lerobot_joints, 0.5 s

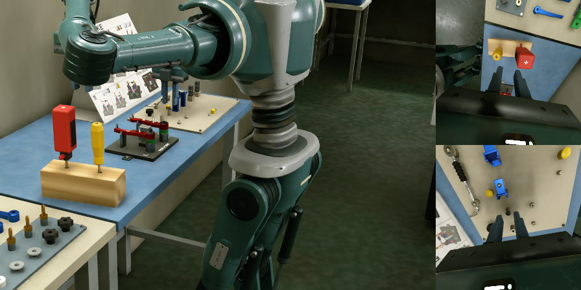R joints 86 46 -111 96 -95 66 -49, 464 -240 51, 0 0 -100, -99 -17 0, 23. L joints 106 83 -89 130 -77 101 -32, 314 329 276, 0 0 -100, 99 16 0, 25. Torso joints 487. Base. Camera -663 1384 734, 46 -80 -39, -86 -52 4
{"right_j1.pos": 86.1, "right_j2.pos": 46.5, "right_j3.pos": -111.2, "right_j4.pos": 95.6, "right_j5.pos": -95.1, "right_j6.pos": 66.2, "right_j7.pos": -49.0, "right_grip.pos": 21, "left_j1.pos": 106.1, "left_j2.pos": 83.2, "left_j3.pos": -89.2, "left_j4.pos": 130.1, "left_j5.pos": -77.4, "left_j6.pos": 101.4, "left_j7.pos": -32.4, "left_grip.pos": 23, "t1.pos": 486.8, "forward.pos": 0.0, "left.pos": 0.0, "turn_left.pos": 0.0}

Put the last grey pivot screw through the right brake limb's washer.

{"right_j1.pos": 84.8, "right_j2.pos": 45.9, "right_j3.pos": -111.5, "right_j4.pos": 94.7, "right_j5.pos": -95.9, "right_j6.pos": 65.1, "right_j7.pos": -48.9, "right_grip.pos": 21, "left_j1.pos": 106.1, "left_j2.pos": 83.2, "left_j3.pos": -89.2, "left_j4.pos": 130.1, "left_j5.pos": -77.4, "left_j6.pos": 101.4, "left_j7.pos": -32.4, "left_grip.pos": 23, "t1.pos": 486.7, "forward.pos": 0.0, "left.pos": -0.1, "turn_left.pos": 0.0}
